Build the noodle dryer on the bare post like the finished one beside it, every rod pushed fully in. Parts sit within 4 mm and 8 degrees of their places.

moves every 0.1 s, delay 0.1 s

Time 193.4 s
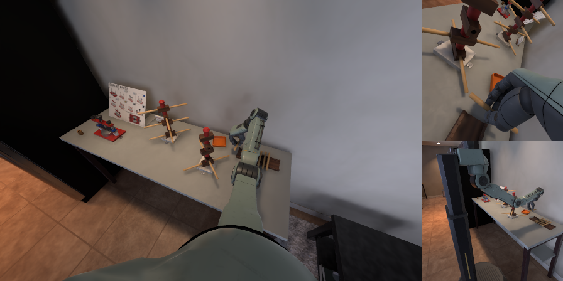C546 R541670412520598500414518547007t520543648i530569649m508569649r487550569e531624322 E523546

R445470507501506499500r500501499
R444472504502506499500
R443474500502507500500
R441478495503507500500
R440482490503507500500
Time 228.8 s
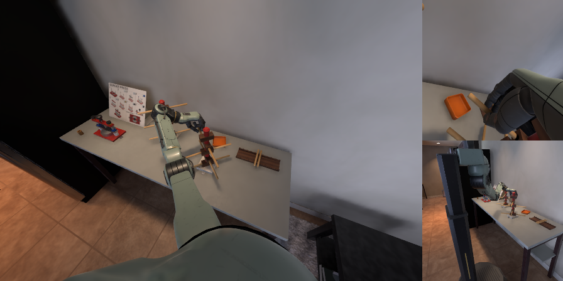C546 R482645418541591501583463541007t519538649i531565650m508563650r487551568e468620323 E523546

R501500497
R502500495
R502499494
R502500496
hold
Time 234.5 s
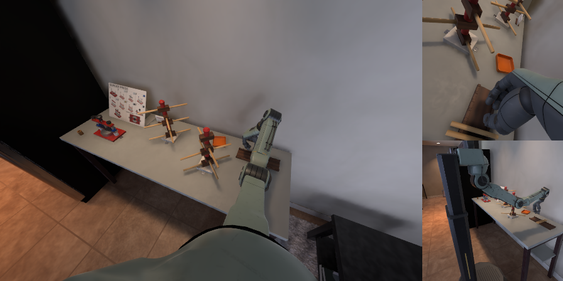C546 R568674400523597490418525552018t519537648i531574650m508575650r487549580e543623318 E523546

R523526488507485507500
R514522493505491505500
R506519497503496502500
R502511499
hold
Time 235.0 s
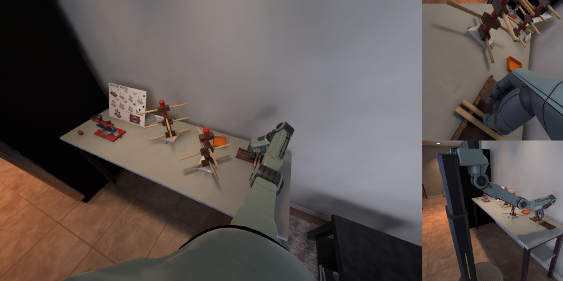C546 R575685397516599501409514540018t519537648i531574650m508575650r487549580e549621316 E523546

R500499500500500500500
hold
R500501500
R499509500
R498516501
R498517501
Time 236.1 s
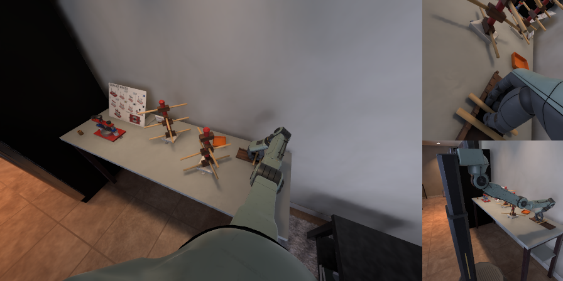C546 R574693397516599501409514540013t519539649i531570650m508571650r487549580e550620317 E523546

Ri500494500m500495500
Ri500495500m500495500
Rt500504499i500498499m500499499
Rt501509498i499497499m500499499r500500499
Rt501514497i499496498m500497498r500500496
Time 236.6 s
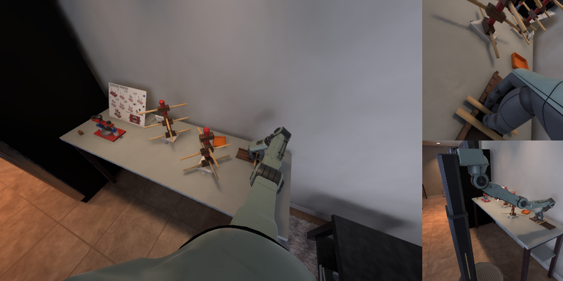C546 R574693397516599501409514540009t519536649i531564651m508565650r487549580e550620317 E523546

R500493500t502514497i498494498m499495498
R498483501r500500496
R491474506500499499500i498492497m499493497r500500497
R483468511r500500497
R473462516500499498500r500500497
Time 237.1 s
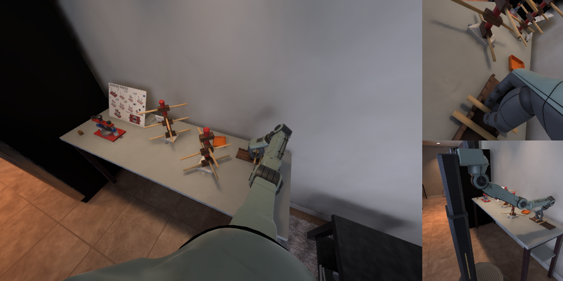C546 R572686398516599502409514540007t519539649i531565651m508566650r487549575e548621317 E523546

R464457520500499497500r500501497
R459457520500499497500
R456458518500500497500r500501497
R454459515500501497500
R453460513501501497500
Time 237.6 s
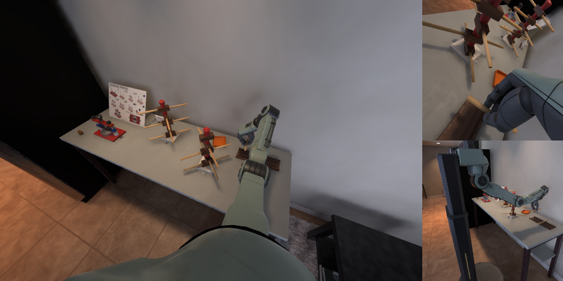C546 R551661409522597502410520539007t519539649i531564650m508565650r487550570e535620324 E523546

R451463510502502498500r500501498
R449465507502503498500
R448467504503504498500
R447469502504505498500
R445472498505506499500
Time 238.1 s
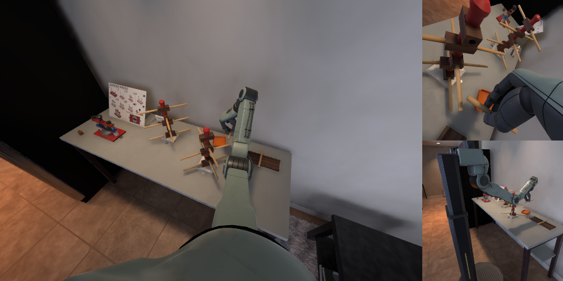C546 R526643413527596505413522544007t519539649i531564650m508565650r487551568e522620328 E523546

R444474495506507499500
R445477491507509500500
R445480488507510502500
R445483484508511504500
R447486480509512506500
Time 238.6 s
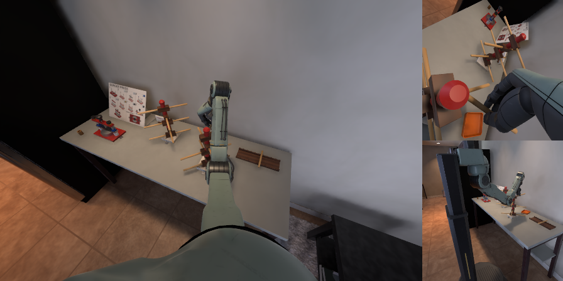C546 R496629411529595512421517559007t519539649i531564650m508565650r487551567e505626326 E523546

R450490475510513508500
R453493471511514510500
R459498466510514512500
R465503461510513513500
R475509458509513514500
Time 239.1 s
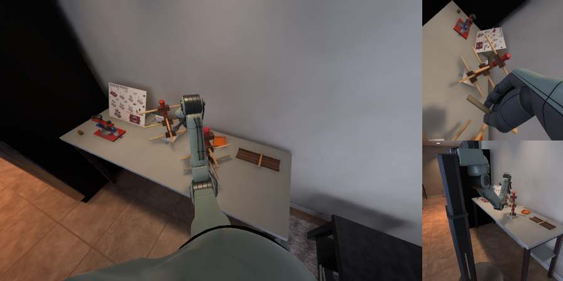C546 R468624397518595525439491578007t519539649i531564650m508565650r487551567e490640312 E523546

R483512456508512515500
R492512460507510513500
R499512466506508511500
R505510479503505507500
R509509492501503503500
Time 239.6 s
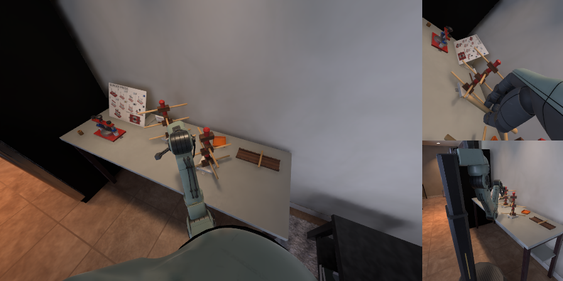C546 R459630374500592539463464586007t519539649i531564650m508565650r487551567e490660283 E523546

R507506499
hold
hold
hold
R502498504499502502500
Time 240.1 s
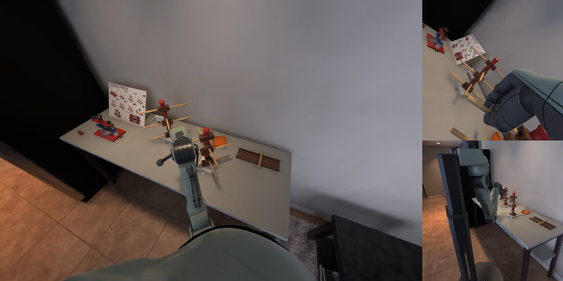C546 R461632373500592539465463586007t519539649i531564650m508565650r487551567e491661281 E523546

R504496507499503503500
R504497505t501513496m500495498r500501500
R504499502
R504499501
R504499501
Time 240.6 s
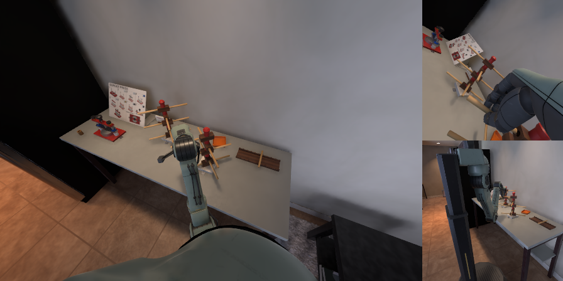C546 R462631375498592539468463587007t519539649i531564650m508566650r487552567e491660283 E523546

R505500502
R505500502
R504500501
hold
hold
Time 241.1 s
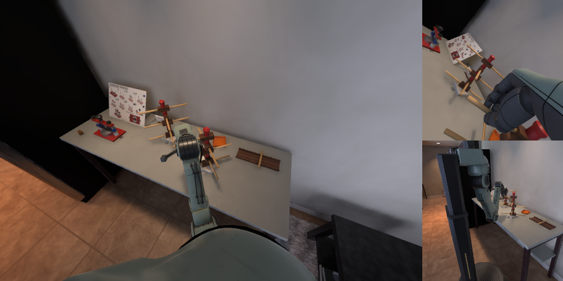C546 R465631376498592539468463587007t519539649i531564650m508566650r487552567e492660283 E523546

hold
R504500500500498500500t502517495i498490496m499492496
R508500501500496500500
R509500501500495500500t503518495
R509500501500496500500
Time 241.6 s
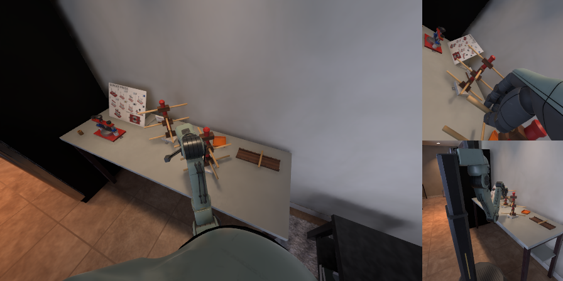C546 R467631376497592539465463586006t519539649i532564650m508565650r487552567e494660283 E523546

R506500502500499501500
R503499504500503501500
R502499505500505500500
R501500504500504500500
R502500503
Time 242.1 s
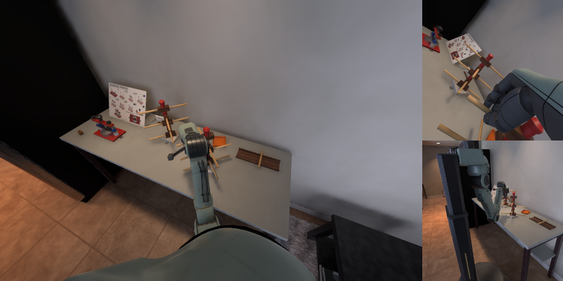C546 R469630378497592539467463587006t519539649i532564650m508565650r487552567e495660284 E523546

R502500501500501499500t501514496i498492497m499495497
R502501501501500498500t500505499i499497499m500498499
R502502501501500498500t499500500i500501500m500501500
R502502500501500498500t500499500
R502501500501500498500i500501500m500501500
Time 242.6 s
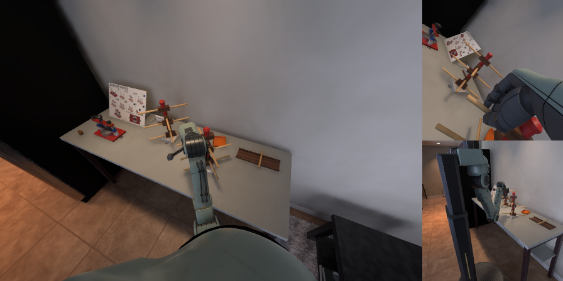C546 R470631378500592540467463587009t520538649i532566651m508566650r487552567e495660284 E523546

R501501500t500499500m500501500
Rt500497500i500503500m500503500
Rt499494499i499508499m500509500r500499503
Rt500494499i499511499m500510500r500499506
Rt500497500r500499506
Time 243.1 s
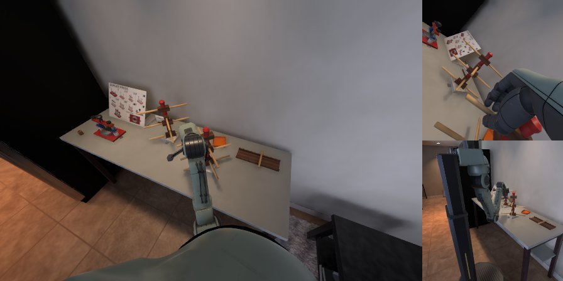C546 R470631378501592540467462587019t519533649i531571650m508572650r487551569e494660283 E523546

Rt500501500r500499507
R499493497500501500500t500503500r500499506
R498484493t500504500m500499500r500498505
R505474495500506504500t500505500i500497500m500497500
R516466501500512508500t500504499i500499500m500498499
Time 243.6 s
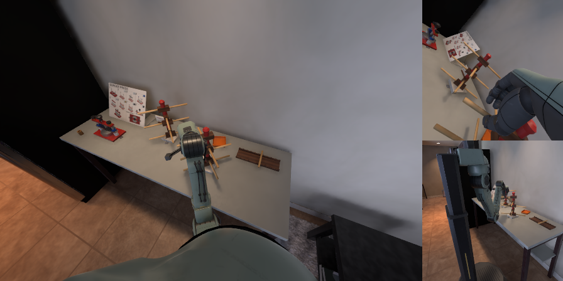C546 R470627377501592540469462587024t520534649i531578650m508577650r487549579e493659285 E523546

R528463507501517511500t500501500i500501500m500499500r500500501
R536463512501520514500t500501500i500499500
R542469515499523515500t500505499i499498500m500498500r500500499
R545478518497524515500t500499500i500501500m500500501r500500499
R546490520495524514500t500499500i500501500m500501500r500499500
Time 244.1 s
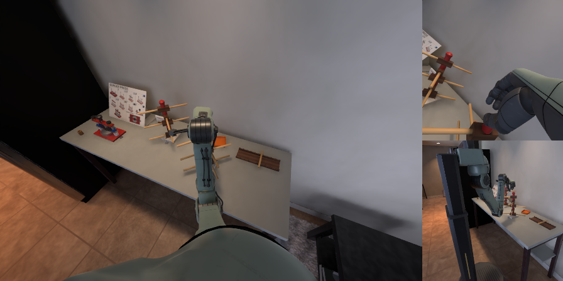C546 R488608382493591541512460591016t520539648i530575650m508574649r487548579e495651301 E523546

R547500522494525513500t500498501i500499500m500501500r500500501
R547510523492525512500
R547519522491524511500
R546526521490523509500
R545531519490522508500
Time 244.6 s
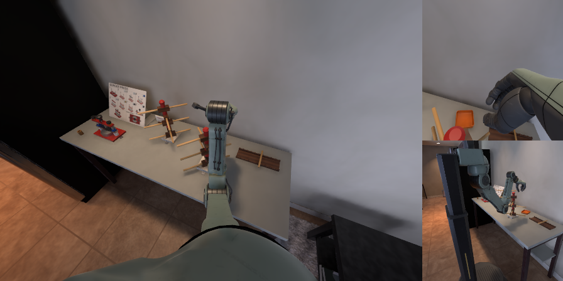C546 R513612393487594532560481578018t520537649i530575650m508575650r487548580e504643311 E523546

R544535517490522507500
R544538515490521506500
R543539512490521505500
R543540509490521505500
R542542507490521504500
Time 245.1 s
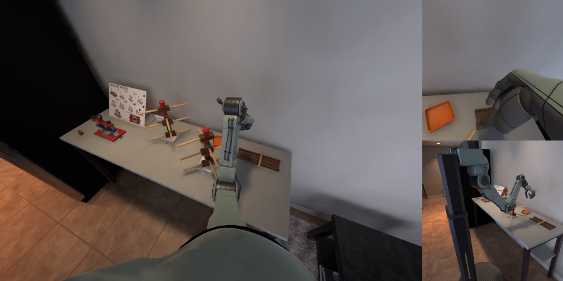C546 R538632401484597519587504549018t520537649i530575650m508575650r487548580e513640314 E523546

R542543506491521504500
R541543505492521503500
R540543503492522502500
R539543501493522501500
R538542500494521501500
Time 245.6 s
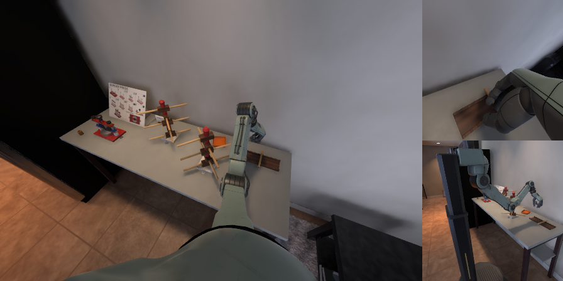C546 R560655403483598510598517508018t520537649i530575650m508575650r487548580e521635317 E523546

R535541498494520500500
R533538497495520499500
R528537495496518499500
R525537492496517499500
R520533492497513498500
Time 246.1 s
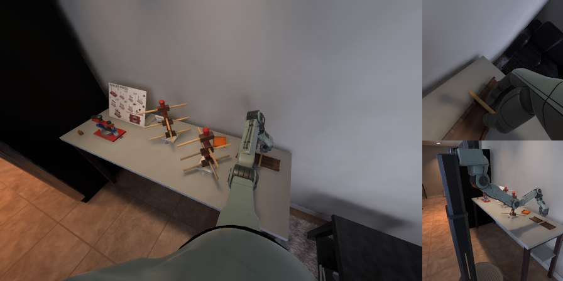C546 R579675401485599506594516470018t520537649i530574650m508575650r487548580e529627321 E523546

R512526495499507498500
R503518498500503499500
hold
R500501500
R500500500
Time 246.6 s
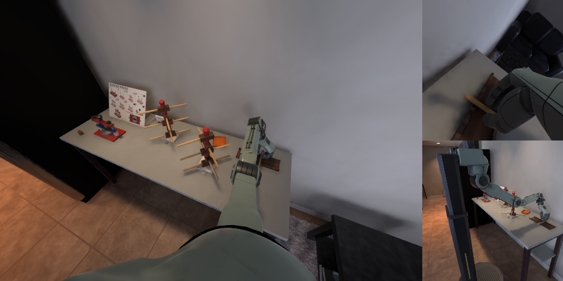C546 R583685399487599506590514460018t520537649i530574650m508575650r487548580e532623323 E523546

hold
R501504499
R505512498
R506517497t500504500i500498500m500497500
R504516499t500506500i500496500m500495500
R502512499500500500500t500506500
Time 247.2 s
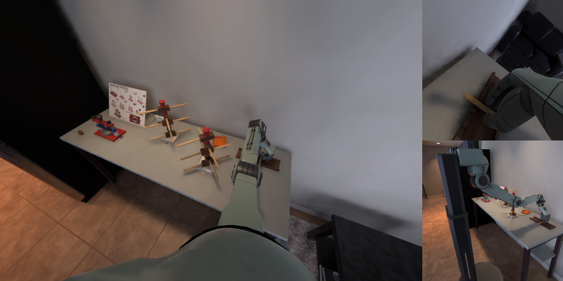C546 R585691398487599506591514460015t520539649i530574650m508574650r487548580e533623323 E523546

Rt500505500i500496500m500495500
Rt500500499i500496500m500495500
Rt500503499i501500500m500499500
Rt500508497i500499499m500498498r500500499
Rt501513497i499498499m500497498r500500496
